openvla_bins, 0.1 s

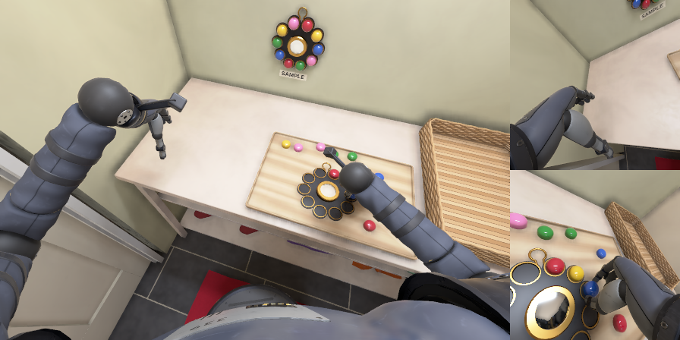R 316 70 726, 0 55 83, 86 -43 28, 17, tips 15 25 125, 15 68 126, 7 45 62, -10 43 56, -22 42 51. L -230 -86 576, 0 55 83, 13 83 -55, 96, tips 15 12 123, 21 -106 124, 4 -106 125, -13 -107 122, -28 -104 102. Camera 1480, 0 -55 -83

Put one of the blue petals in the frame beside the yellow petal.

128 129 130 128 128 128 4 128 128 128 128 128 128 128 128 128 128 128 128 128 128 128 128 128 128 128 128 128 255 128 128 128 128 128 128 128 128 128 128 128 128 128 128 128
